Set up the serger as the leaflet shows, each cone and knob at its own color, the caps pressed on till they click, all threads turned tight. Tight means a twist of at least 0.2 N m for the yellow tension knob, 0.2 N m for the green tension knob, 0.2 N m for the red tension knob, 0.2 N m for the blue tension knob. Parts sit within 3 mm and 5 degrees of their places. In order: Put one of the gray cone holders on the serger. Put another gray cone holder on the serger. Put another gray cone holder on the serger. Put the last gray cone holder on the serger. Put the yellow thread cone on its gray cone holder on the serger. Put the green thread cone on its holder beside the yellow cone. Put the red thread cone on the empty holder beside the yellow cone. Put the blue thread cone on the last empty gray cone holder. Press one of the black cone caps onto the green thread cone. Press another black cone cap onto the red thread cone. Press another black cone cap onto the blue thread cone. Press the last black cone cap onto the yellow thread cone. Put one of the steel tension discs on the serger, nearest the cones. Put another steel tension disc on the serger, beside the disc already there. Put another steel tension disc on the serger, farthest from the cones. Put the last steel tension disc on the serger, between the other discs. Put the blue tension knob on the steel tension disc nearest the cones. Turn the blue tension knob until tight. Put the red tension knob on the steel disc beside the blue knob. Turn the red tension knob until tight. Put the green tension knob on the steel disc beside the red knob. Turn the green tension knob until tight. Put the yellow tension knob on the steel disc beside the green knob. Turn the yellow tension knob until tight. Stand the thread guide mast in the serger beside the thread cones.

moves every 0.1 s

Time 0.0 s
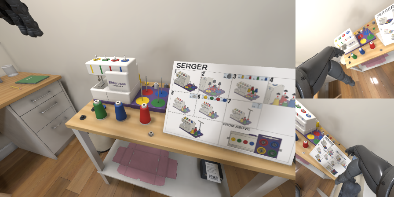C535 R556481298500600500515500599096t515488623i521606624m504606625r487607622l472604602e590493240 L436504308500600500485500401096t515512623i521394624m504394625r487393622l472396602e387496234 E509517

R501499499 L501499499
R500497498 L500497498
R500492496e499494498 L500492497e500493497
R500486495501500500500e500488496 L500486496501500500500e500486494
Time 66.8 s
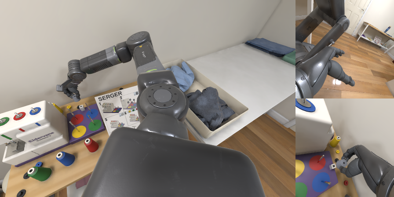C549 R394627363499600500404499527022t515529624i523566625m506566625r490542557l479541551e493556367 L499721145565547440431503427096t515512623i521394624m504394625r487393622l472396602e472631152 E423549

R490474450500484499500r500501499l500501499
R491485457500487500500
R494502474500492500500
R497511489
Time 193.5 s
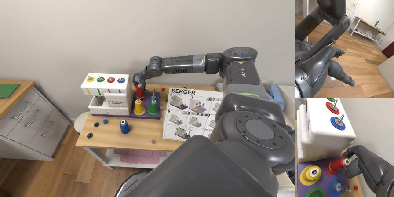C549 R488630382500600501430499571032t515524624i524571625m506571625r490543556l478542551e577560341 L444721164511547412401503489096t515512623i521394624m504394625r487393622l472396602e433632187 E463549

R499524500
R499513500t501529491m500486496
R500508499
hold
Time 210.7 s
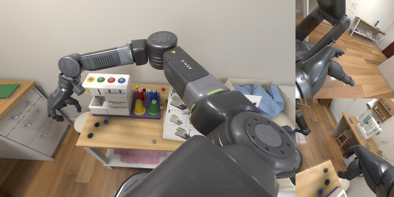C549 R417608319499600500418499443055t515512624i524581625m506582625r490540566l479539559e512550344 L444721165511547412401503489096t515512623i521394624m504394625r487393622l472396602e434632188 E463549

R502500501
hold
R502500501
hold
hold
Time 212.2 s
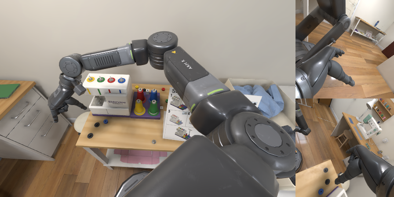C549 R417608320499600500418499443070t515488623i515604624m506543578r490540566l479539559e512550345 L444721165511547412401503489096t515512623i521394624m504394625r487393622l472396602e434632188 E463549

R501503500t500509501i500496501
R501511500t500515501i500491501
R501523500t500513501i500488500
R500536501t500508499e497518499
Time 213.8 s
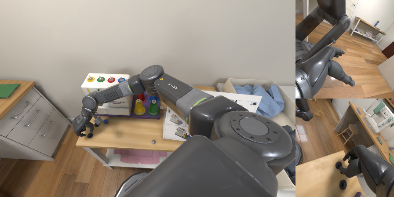C549 R417655320500600500418500443014t515526624i516566625m507544574r490540566l479539559e507577338 L444721164511547412401503489096t515512623i521394624m504394625r487393622l472396602e434632188 E463549

Rt500499500i499502500
hold
Rt500497501
hold
hold
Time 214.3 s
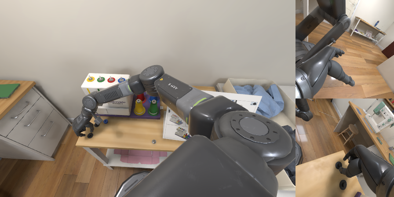C549 R417655320500600500418500443015t515526625i515567625m507544574r490540566l479539559e507577338 L444721164511547412401503489096t515512623i521394624m504394625r487393622l472396602e434632188 E463549

R501509501
R502517501
R502518500
R501511501
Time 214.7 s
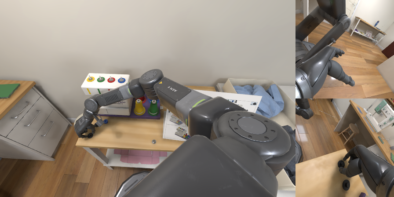C549 R418661320500600500418500443015t515526625i515567625m507544574r490540566l479539559e506581337 L444721165511547412401503489096t515512623i521394624m504394625r487393622l472396602e434632188 E463549

hold
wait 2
R500500500
hold
hold
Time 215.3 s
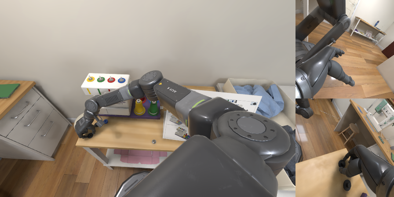C549 R418662320500600500418500443015t515526625i515567625m507544574r490540566l479539559e506582336 L444721164511547412401503489096t515512623i521394624m504394625r487393622l472396602e434632188 E463549

hold
Rt500504500i500499501
Rt500507500i500493501
Ri501490500
Rt500506500i501493500
Rt500501499i500497499
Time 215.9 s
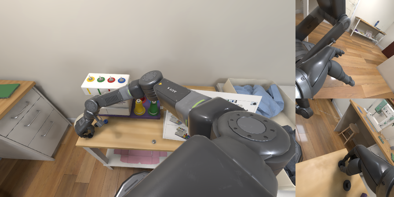C549 R417662320500600500418500443006t515531625i516560626m507544574r490540566l479539559e506582336 L444721165511547412401503489096t515512623i521394624m504394625r487393622l472396602e434632188 E463549

R501500501t500507497i501492497m500500499r500500499l500501499
Rt501514495i502485494m500500497r500500497l501501498
Rt502519494i503481493l501501497
R501498501i503482493m500500497r500500497
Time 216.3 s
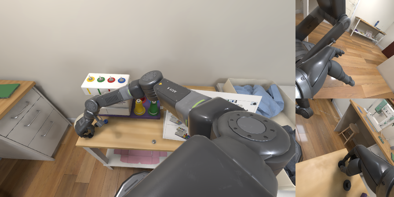C549 R418662320500600500418500443005t515531624i516560625m507544572r490540564l479540557e506582336 L444721165511547412401503489096t515512623i521394624m504394625r487393622l472396602e434632188 E463549

R501489501t501513496i502487495m500500497r500500497l500500498
R501477501t501508498i502492498m500500497r500500497l500500498
R502460501500502501500m500500497r500500497l500500498e507470514
R505448502500503500500m500500497r500500497l500501498
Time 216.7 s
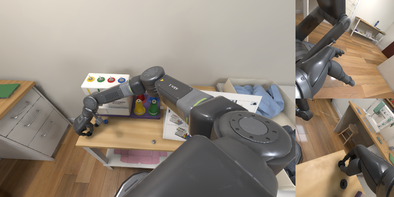C549 R418654320500600500417500444005t515532624i516560626m507544568r490540560l479540555e508576339 L444721164511547412401503489096t515512623i521394624m504394625r487393622l472396602e434632187 E463549

R510441504500504500500t501509498i501491497m500500497l500501498
R515441506500504500500t501511497i501489496m500500497r500501498l500501498
R521443509500504500500t501513496i501487495m500500497l500501498e527460515
R527447511499504500500t501515495i502485494r499501498e532462513
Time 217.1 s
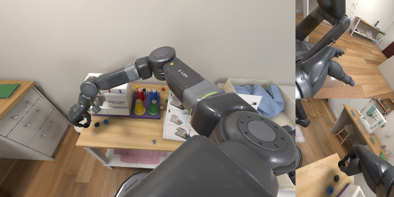C549 R423631322499600501414500449005t515532624i516560626m507544564r491541558l478541552e516560346 L444721164511547412401503489096t515512623i521394624m504394625r487393622l472396602e434632187 E463549

R534454514499504499500t502517494i503483493m500501498r499501499
R540459517499505499500t502519494i503482493
R546466520500505499500r500502499
R550473521500505500500e556484504
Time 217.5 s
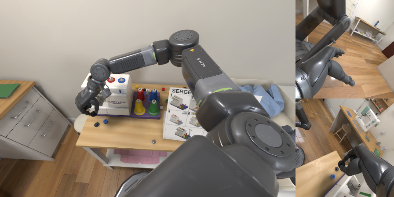C549 R438615328500600500411500454006t515532624i516560626m507545563r490542556l478542551e533549349 L444721164511547412401503489096t515512623i521394624m504394625r487393622l472396602e434632187 E463549

R553481522500505500500e557490500 Le499500500
R554487522499505500500e557495496
R554492523499505499500e556498493
R554497523500505499500
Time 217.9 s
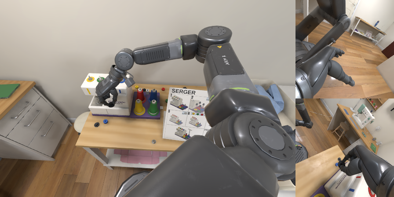C549 R459609337499600500408499461006t515532624i516560626m507545563r490543556l478542551e556547348 L444721164511547412401503489096t515512623i521394624m504394625r487393622l472396602e433632187 E463549

R555500523500505499500
R555501524500505499500t502516495i503484494
R555503524500505499500t501514496i502486495
R554505523500505499500t501512496i502488496
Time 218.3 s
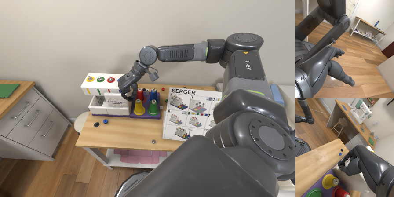C549 R480609346500600500405500467006t515532625i516560626m507545563r490543556l478542551e577549341 L444721164511547412401503489096t515512623i521394624m504394625r487393622l472396602e433632187 E463549

R554508523499504500500t500508497i501492497
R552512523499504500500t501509497i502491497
R549520522500504499500t501508498
R543527518500503499500
